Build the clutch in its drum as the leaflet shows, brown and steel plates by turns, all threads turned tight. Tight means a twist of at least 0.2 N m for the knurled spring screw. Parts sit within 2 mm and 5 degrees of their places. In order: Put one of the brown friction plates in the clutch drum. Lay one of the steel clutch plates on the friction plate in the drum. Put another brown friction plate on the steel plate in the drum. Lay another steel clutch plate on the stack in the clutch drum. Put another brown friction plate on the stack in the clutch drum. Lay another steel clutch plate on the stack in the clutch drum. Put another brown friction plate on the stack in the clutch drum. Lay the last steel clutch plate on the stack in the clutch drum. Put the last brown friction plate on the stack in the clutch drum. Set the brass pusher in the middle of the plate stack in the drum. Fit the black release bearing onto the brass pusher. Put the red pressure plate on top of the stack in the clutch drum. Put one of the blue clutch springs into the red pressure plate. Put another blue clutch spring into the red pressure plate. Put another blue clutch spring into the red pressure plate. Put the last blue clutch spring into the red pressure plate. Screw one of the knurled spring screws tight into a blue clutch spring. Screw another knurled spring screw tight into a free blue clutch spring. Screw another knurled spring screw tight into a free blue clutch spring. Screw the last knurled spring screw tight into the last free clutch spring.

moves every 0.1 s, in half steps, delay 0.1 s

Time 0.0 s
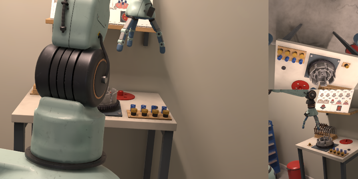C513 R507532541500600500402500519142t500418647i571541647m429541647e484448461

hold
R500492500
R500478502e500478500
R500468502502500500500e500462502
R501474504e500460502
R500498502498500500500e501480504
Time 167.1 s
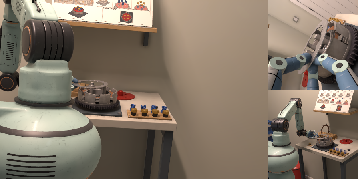C513 R450582598599500511500600501000t500488646i504502646m496502646e399498577

R500512500
R500512500
R500512500t500507496
R500510500
R500510500
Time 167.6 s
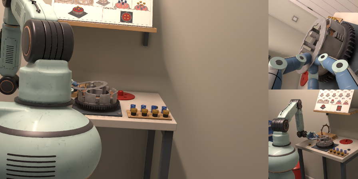C513 R450585598599499511500600501000t500488645i504502646m496502646e399501578

R500508500
Rm511494493
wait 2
Rt500507497i489494493m510494493
Rt500503498i496498496m503498496
Rt500497501i506504500m494504500
Rt500495501i511506500m489506501
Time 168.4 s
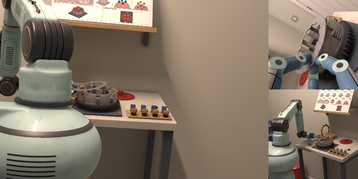C513 R450586598599500511500600501000t500488645i504502646m496502646e399502578

Rt500495502i510505501
hold
hold
Rt500497500i504502500m496502500
hold
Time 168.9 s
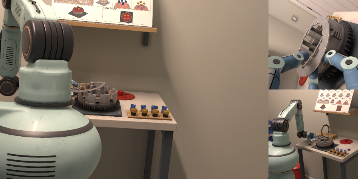C513 R450586598599500511500600501018t500483647i514509647m485509647e399502578

hold
Rm499500500
Rt500496500i503501500m497501500
hold
hold
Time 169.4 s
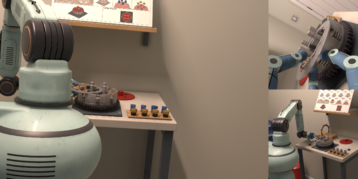C513 R450586598599500511500600501027t500478647i518511646m481511646e399502578

hold
Rt500498500i502501500m498501500
hold
hold
R497500499
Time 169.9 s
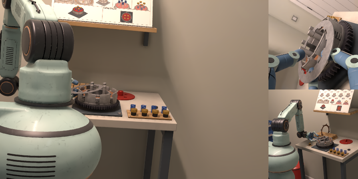C513 R450586598599500511500600501033t500475647i521512646m479512646e399502578

R493500499
R488500499
R486500498
R484500498
R482500499
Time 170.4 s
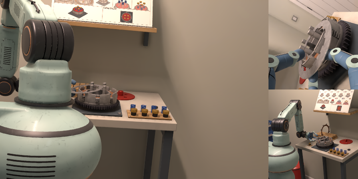C513 R447586598599500511500600500034t500475647i521512646m478512647e397502578

R482500499
R481500497
R481498497
R481494497
R482482499
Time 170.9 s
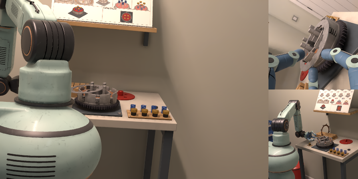C513 R442586597599500511500600501034t500475647i521512646m478512647e394503576

R484472498
R484466498
R487464499
R489470500
R493480499
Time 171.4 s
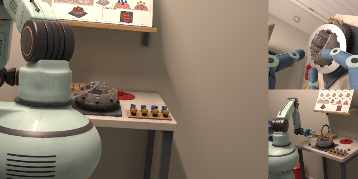C513 R438579597599500511500600500034t500475647i521512646m478512647e393496572

hold
hold
hold
R503500501500500504500t500488500i510506500m490506500
R503498501501500506500t500477500i521512500m480512500
